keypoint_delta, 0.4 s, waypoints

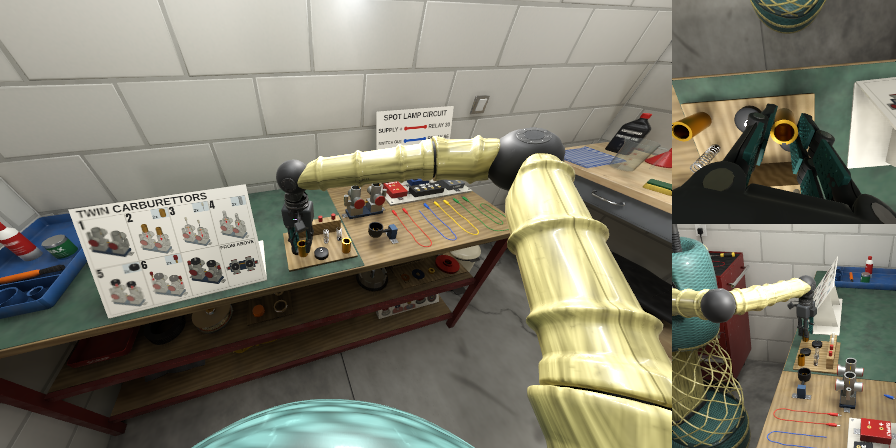R -108 499 517, 0 100 0, -100 0 9, 29. Camera 591, 0 63 78, 100 0 0

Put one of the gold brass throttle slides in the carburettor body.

R541445545494501490508501513
